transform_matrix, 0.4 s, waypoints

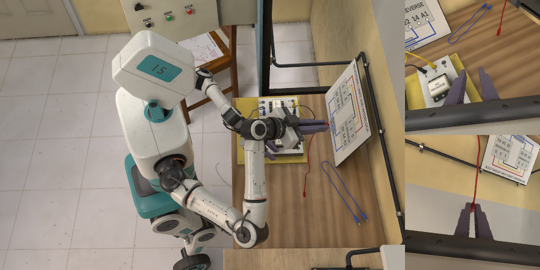R 543 -275 515, 89 1 -45, -1 100 0, 10. L 464 -106 103, 51 -45 -74, -66 -75 0, 30. Base. Camera 68 -915 1708, 8 53 -84, 95 -31 -11
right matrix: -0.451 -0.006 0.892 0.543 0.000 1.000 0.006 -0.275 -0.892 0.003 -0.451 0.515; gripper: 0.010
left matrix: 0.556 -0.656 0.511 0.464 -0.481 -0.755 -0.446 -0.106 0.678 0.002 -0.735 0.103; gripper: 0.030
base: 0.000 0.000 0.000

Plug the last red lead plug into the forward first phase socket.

right matrix: -0.454 -0.008 0.891 0.518 0.000 1.000 0.008 -0.245 -0.891 0.004 -0.454 0.502; gripper: 0.000
left matrix: 0.516 -0.709 0.481 0.435 -0.516 -0.705 -0.487 -0.132 0.684 0.003 -0.729 0.084
